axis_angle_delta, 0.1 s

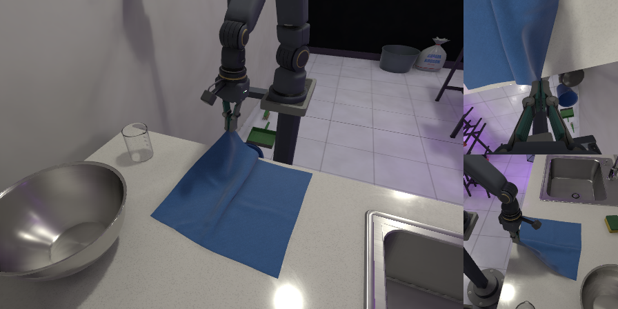R 419 -88 1032, 0 -5 -100, -18 -98 5, 2. Camera 964 140 1413, -72 -30 -63, -38 93 -1

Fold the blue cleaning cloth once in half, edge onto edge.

position: 0.1 4.7 1.7; rotation: -0.33 -0.01 -0.94 4.2; gripper: 0.0
